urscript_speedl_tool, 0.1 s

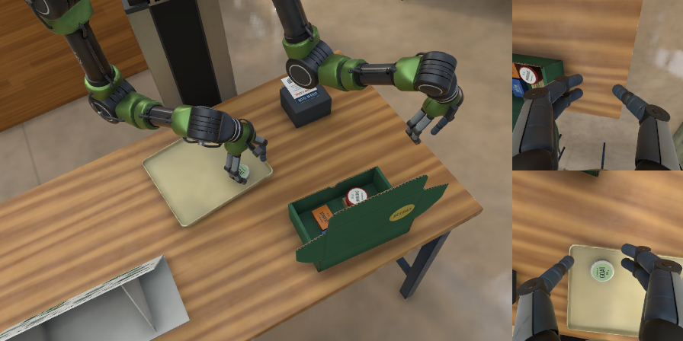R -118 1045 670, 15 98 -15, -70 0 -72, 69, tips 0 -44 146, 12 42 147, -12 42 147. L 333 1000 715, -16 98 -6, 91 17 38, 42, tips 0 31 146, 12 -29 147, -12 -29 147. Base. Camera 1141, -9 84 53, 99 10 0

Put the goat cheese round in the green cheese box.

speedl(in_tool([-0.106, -0.002, -0.013, 0.02, -0.02, -0.21]), a=5) # right
rq_move(117) # right
set_thumb([0.000, 0.000, 0.000]) # right
set_index([0.000, 0.000, 0.000]) # right
set_middle([0.000, 0.000, 0.000]) # right
speedl(in_tool([0.000, 0.000, 0.000, 0.00, 0.00, 0.00]), a=5) # left
rq_move(170) # left
set_thumb([0.000, 0.000, 0.000]) # left
set_index([0.000, 0.000, 0.000]) # left
set_middle([0.000, 0.000, 0.000]) # left
set_base([0.000, 0.000, 0.00])
